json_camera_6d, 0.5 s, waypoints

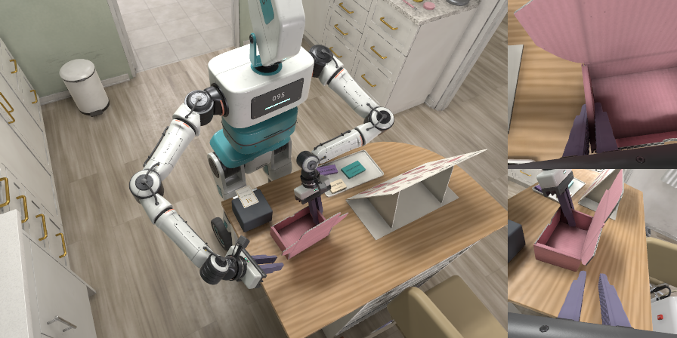R 70 299 1094, 67 13 73, 57 53 -63, 23. L 244 192 1305, 23 84 49, -85 42 -32, 9. Base. Camera 1183, 1 -59 -81
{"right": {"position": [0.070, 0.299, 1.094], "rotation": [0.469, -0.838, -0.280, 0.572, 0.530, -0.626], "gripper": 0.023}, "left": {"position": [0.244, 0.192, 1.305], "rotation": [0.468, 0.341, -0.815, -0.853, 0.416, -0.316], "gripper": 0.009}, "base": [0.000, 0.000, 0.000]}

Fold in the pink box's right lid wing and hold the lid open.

{"right": {"position": [0.114, 0.306, 1.099], "rotation": [0.493, -0.615, -0.616, 0.253, 0.779, -0.574], "gripper": 0.034}, "left": {"position": [0.244, 0.193, 1.305], "rotation": [0.469, 0.340, -0.815, -0.852, 0.419, -0.315], "gripper": 0.006}, "base": [0.000, 0.000, 0.000]}
